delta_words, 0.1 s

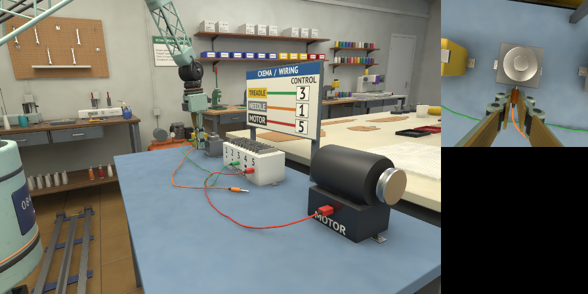R -109 266 1166, 6 100 3, 44 0 -90, 13. Camera 334, -1 24 97, 100 4 0

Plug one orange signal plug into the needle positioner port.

R right 11 away 6 tipright 1 close 13
